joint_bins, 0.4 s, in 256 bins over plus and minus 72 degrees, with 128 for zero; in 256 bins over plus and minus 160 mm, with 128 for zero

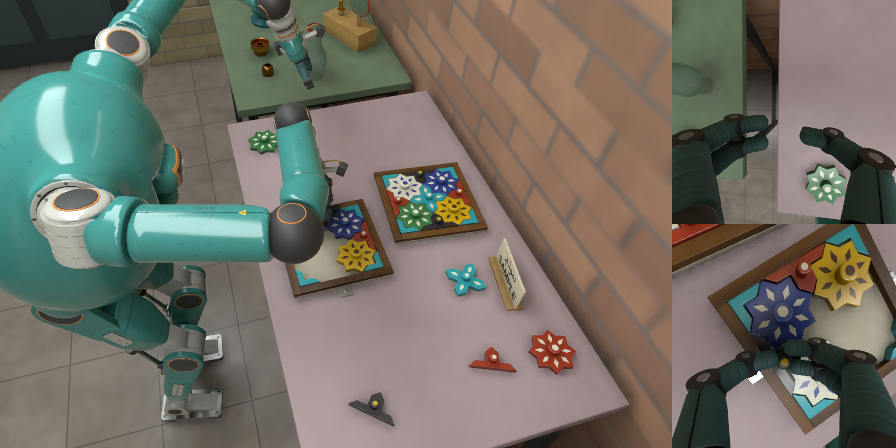R joints 108 39 -78 107 -104 99 22, 474 -49 878, 24 -23 -94, -38 -92 12, 7, tips 0 -14 130, 12 8 130, -12 12 131. L joints 92 93 -57 124 -96 88 -31, 477 334 965, 30 15 -94, 10 -99 -12, 30, tips 0 24 129, 12 -23 131, -12 -23 130. Torso joints 414. Camera 386 -784 1742, 9 63 -77, 99 -14 1

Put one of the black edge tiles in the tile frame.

127 128 128 128 129 127 127 0 128 128 128 128 128 128 128 128 128 128 128 128 128 128 128 128 61 128 128 128 128 128 128 128 128 128 128
